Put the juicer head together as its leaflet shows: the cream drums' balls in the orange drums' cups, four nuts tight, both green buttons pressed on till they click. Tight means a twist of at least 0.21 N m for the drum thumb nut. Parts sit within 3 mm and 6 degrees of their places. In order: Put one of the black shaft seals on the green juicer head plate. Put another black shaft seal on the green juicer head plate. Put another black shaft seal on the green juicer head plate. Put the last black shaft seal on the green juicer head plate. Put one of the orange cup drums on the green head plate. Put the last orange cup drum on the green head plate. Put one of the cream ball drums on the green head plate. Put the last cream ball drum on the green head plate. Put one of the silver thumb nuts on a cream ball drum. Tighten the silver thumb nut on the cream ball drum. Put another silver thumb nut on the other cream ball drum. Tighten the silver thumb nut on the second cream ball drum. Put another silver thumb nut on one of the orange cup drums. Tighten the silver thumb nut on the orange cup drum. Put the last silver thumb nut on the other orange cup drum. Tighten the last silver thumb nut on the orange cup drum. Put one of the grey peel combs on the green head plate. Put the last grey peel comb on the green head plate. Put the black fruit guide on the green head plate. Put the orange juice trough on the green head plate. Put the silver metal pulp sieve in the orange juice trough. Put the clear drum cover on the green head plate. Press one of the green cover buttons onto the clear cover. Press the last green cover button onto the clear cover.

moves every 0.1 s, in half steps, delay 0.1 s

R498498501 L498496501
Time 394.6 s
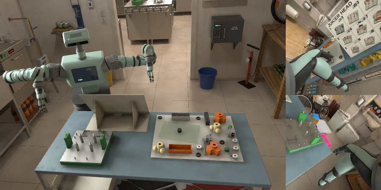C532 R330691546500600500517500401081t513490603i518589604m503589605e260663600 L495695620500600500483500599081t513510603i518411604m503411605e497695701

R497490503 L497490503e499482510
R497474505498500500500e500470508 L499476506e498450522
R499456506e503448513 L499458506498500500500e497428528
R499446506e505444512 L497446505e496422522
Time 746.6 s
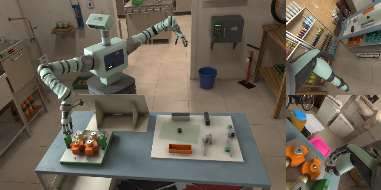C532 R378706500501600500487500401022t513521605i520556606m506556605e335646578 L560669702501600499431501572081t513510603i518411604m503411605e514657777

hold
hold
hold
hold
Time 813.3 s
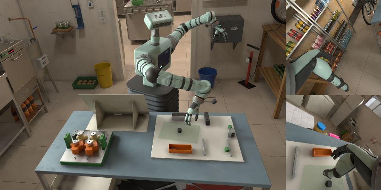C532 R554713511500600500419500442044t513511604i520568605m506568605e499647538 L645670718500600500415500553081t513510603i518411604m503411605e577658780

B522508509
B510503504
hold
hold
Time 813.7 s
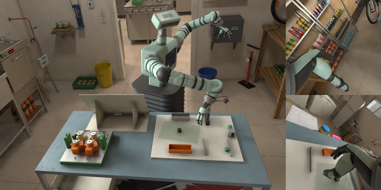C532 R566713510500600500420500440044t513511604i520568605m506568605e513647535 L653670720500600500414500551081t513510603i518411604m503411605e584658779

hold
hold
hold
hold
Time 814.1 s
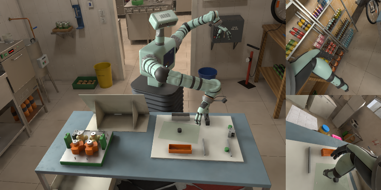C532 R565713510501600500420500440044t513511604i520568605m506568605e514647535 L651669720500600500414500551081t513510603i518411604m503411605e585657779

hold
hold
E498500
E482500
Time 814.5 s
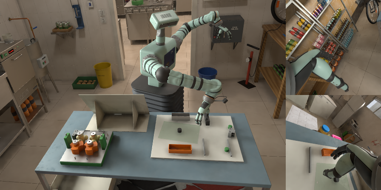C532 R565713510500600500420500440044t513511604i520568605m506568605e513647535 L651670720500600500414500551081t513510603i518411604m503411605e585657779

E453500
E419500
E392500
E382500
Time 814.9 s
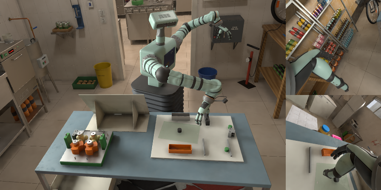C532 R565713510500600500420500440044t513511604i520568605m506568605e514647535 L652670720500600500414500551081t513510603i518411604m503411605e585657779

E390500
E415500
R498498500
hold
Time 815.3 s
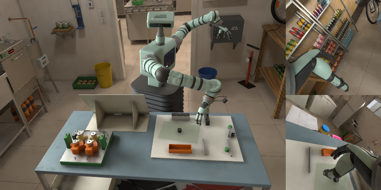C532 R565713510501600500420500440044t513511604i520568605m506568605e513647535 L651670720500600500414500551081t513510603i518411604m503411605e585657779

hold
hold
hold
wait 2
R506500501500490500500
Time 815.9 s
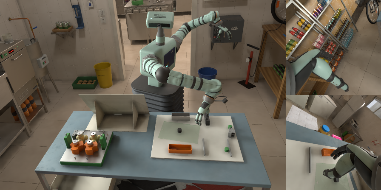C532 R565713510500600500420500440044t513511604i520568605m506568605e514647535 L651670720500600500414500551081t513510603i518411604m503411605e585657779

R513502504500480500500
R517502505500474500500
R521502504500470500500
R523504504500466498500
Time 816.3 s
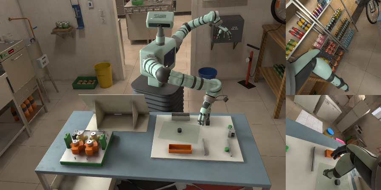C532 R568714511500600500428500430044t513511604i520568605m506568605e514648536 L652670720500600500414500551081t513510603i518411604m503411605e585657779

R525504503500464498500
R525504503500464500500
R525506503500464500500
R525506503500464498500
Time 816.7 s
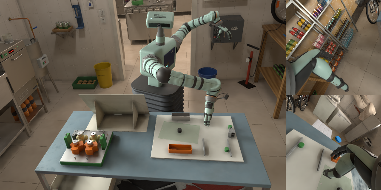C532 R575715512500600500453500412044t513511604i520568605m506568605e515648536 L651670720500600500414500551081t513510603i518411604m503411605e585657779

R525504505500464498500
R525504505500464500500
R525504505500464500500
R525504505500464498500
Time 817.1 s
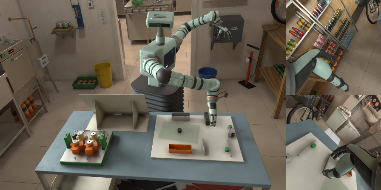C532 R580717512500600500475500403044t513511604i520568605m506568605e515649535 L651670720500600500414500551081t513510603i518411604m503411605e585657779

R525506503500464498500
R525506503500462498500
R525504503502462498500
R525504503502464500500
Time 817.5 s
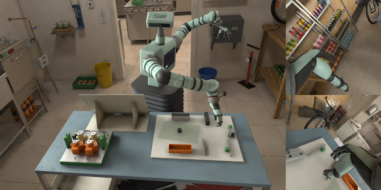C532 R587719514500600500507500400044t513511604i520568605m506568605e514651535 L652670720500600500414500551081t513510603i518411604m503411605e585657779

R525504503500464500500
R525504505500464498500
R525504505500464498500
R525506505500464498500
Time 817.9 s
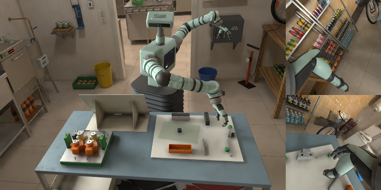C532 R593720515500600500534500406044t513511604i520568605m506568605e514653535 L652670720500600500414500551081t513510603i518411604m503411605e585657779

R525506503500464498500
R525506503500464498500
R525506505500464500500
R525506505500464500500
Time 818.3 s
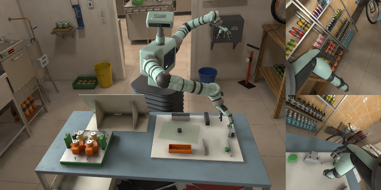C532 R600722515500600500559500419044t513511604i520568605m506568605e514655534 L651670720500600500414500551081t513510603i518411604m503411605e585657779

R525506503502464498500
R523506504502464498500
R523506504500466498500
R519508502500470498500
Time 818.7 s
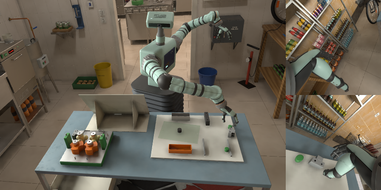C532 R606724516500600500579500438044t513511604i520568605m506568605e516658534 L652670720500600500414500551081t513510603i518411604m503411605e585657779

R515506501500474498500
R513504502500480500500
R511506502500484500500
R507506503500488498500
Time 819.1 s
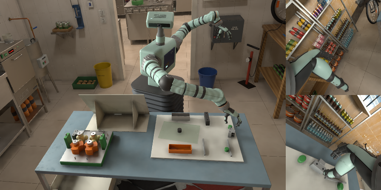C532 R610726517500600500588500453044t513511604i520568605m506568605e518661535 L651670720500600500414500551081t513510603i518411604m503411605e585657779

R502506502500492500500
R500506500
R498504500500498500500
hold
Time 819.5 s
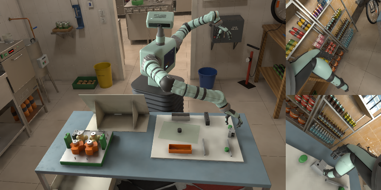C532 R611728517500600500591500458044t513511604i520568605m506568605e519662535 L651670720500600500414500551081t513510603i518411604m503411605e585657779

hold
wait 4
R500516500
R500532500500502498500
R500540498
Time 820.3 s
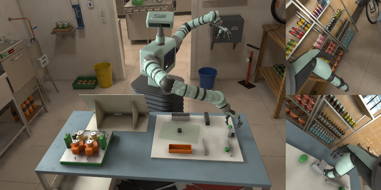C532 R611730517500600500591500459044t513511604i520568605m506568605e520664535 L651670720500600500414500551081t513510603i518411604m503411605e585657779

R500540500
R498530500
R496520501
hold
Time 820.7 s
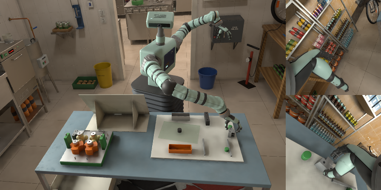C532 R611739517500600500591500458044t513511604i520568605m506568605e521668536 L652670720500600500414500551081t513510603i518411604m503411605e585657779

R498500500
R498498500
Rt500505500i500495500m500495500
hold
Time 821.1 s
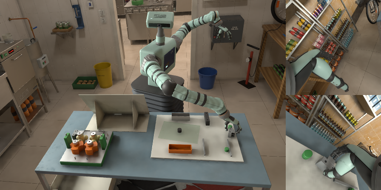C532 R611740517501600500591499458044t513511604i520568605m506568605e521669536 L651670720500600500414500551081t513510603i518411604m503411605e585657779

Rt500505500i500495500m500495500
Rt500504500i500495500m500495500
Rt500504500i500495500m500495500
Rt500499500i500495500m500495500
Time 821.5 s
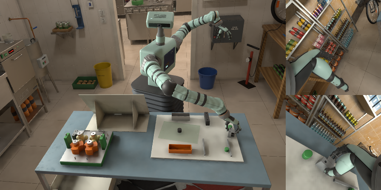C532 R611740517501600500591499458033t513516605i520562605m506562605e521669536 L652670720500600500414500551081t513510603i518411604m503411605e585657779

Rt500506499i500498499m500498499
Rt501517496i499494498m499494497
R498494500t502528492i499490497m499490496
R498488500t503527491i498488497m499489496
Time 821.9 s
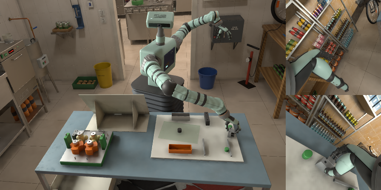C532 R611740517500600500591499458030t513517604i520560605m505560605e521669536 L652670720500600500414500551081t513510603i518411604m503411605e585657779

R498482500t503527492i499487497m500487496
R498478500
R496474501i499486497
R496472501
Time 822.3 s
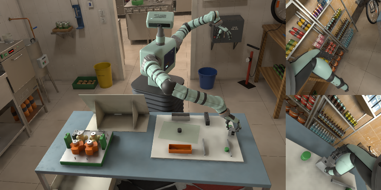C532 R611737517501600500591499458029t513518604i520560605m506560605e521668536 L651670720500600500414500551081t513510603i518411604m503411605e585657779

R498478500
hold
R498496500
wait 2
R485490499502510500500
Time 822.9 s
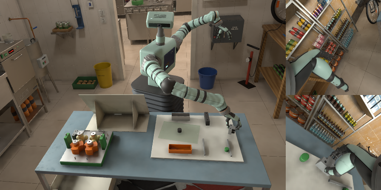C532 R611734517501600500591499458029t513518604i521560605m506560605e520666536 L652670720500600500414500551081t513510603i518411604m503411605e585657779

R471484498502520500500
R460484496500526500500
R454486495500530500500
R448488496500532500500
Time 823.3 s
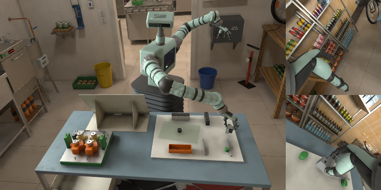C532 R607732516501600500586500449029t513518604i521560605m506560605e516663534 L652670720500600500414500551081t513510603i518411604m503411605e585657779

R446490494500536500500
R446490494500538500500
R444492495500538502500
R444492495500536502500
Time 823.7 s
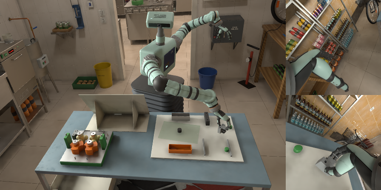C532 R596730515502600500570499428029t513518604i521560605m506560605e508659533 L651670720500600500414500551081t513510603i518411604m503411605e585657779

R444490495500536502500
R444490495500538502500
R444492495500538500500
R444492495500538500500
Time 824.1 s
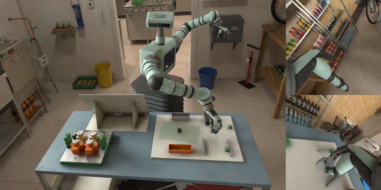C532 R583728513501600500544499410029t513518604i521560605m506560605e502656532 L651670720500600500414500551081t513510603i518411604m503411605e585657779

R444492495500538502500
R444492495500536502500
R446492494500536502500
R444492493500538502500
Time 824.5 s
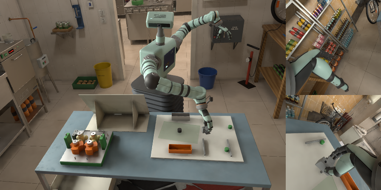C532 R573727512502600499520499402029t513518604i521560605m506560605e497654532 L651670720500600500414500551081t513510603i518411604m503411605e585657779

R444492495500538502500
R444492495500538502500
R444490495500538502500
R444490495500538502500
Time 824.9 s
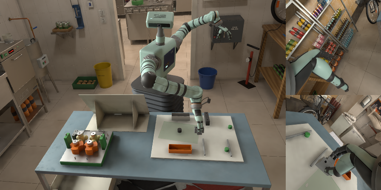C532 R559726510501600498488499401029t513518604i521560605m506560605e493652532 L651670720500600500414500551081t513510603i518411604m503411605e585657779

R444492495500538500500
R446492494500536500500
R446492494500536502500
R444492495502538502500
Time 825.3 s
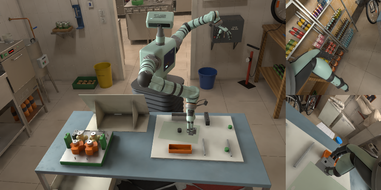C532 R549724509501600498463499407029t513518604i521560605m506560605e488650533 L651670720500600500414500551081t513510603i518411604m503411605e585657779

R444492493500538502500
R444492495500538502500
R444490495500538500500
R446490494500538500500
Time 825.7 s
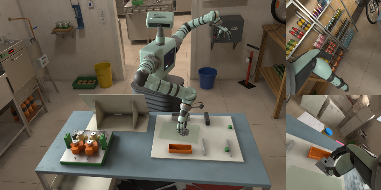C532 R535723507500600498436499423029t513518604i521560605m506560605e483649534 L651670720500600500414500551081t513510603i518411604m503411605e585657779

R446492494500536502500
R444492495500536502500
R446492494500538500500
R446490494500536500500
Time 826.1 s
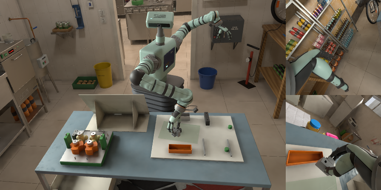C532 R523721506499600498417499445029t513518604i521560605m506560605e477648535 L651670720500600500414500551081t513510603i518411604m503411605e585657779

R448490494500534502500
R452492495500534502500
R456494496500530500500
R463494497500524500500
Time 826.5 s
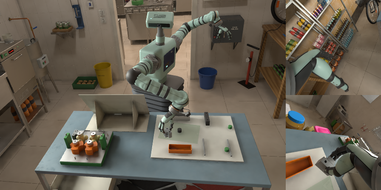C532 R512720504499600499405498469029t513518604i521560605m506560605e473647537 L651670720500600500414500551081t513510603i518411604m503411605e585657779

R469494498500520502500
R475494499498516502500
R484494499498510500500
R490496500500506500500
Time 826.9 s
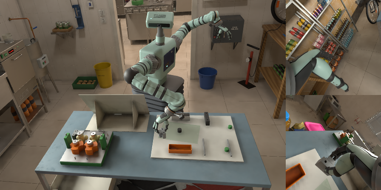C532 R505719503498600499401498485029t513518604i521560605m506560605e470646538 L651670719500600500414500551081t513510603i518411604m503411605e585657779

hold
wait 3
R498496502
R500496502
hold
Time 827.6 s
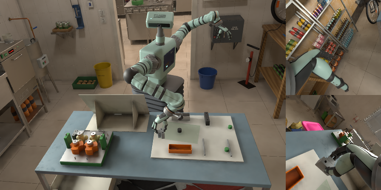C532 R504719503498600499401498488029t513518604i521560605m506560605e469646538 L651670719500600500414500551081t513510603i518411604m503411605e585657779

Rt504526491i498486496
hold
hold
B496499496
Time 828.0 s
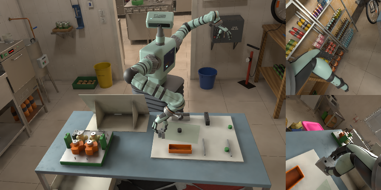C532 R505719503498600499401498488029t514518604i520560605m506560605e470646538 L651670719500600500414500551081t513510603i518411604m503411605e585657779

B483498486
B468496474
B458495466
B455494463
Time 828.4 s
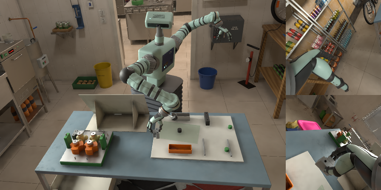C532 R497720505497600499401497490029t514518604i520560605m506560605e457646543 L651671716499600500416499554081t513510603i518411604m503411605e582658779

B461495468
B475497480
R519500494 B489497490
B488492487
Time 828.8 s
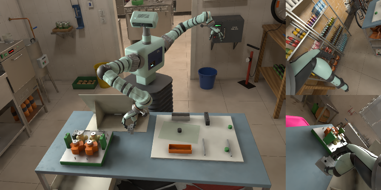C532 R459719517499600498400499501029t514518604i520560605m506560605e432646555 L632668713501600499422502562081t513510603i518411604m503411605e578657779

Rt501526492 B477484475
B467477465
B464475462
B468478466
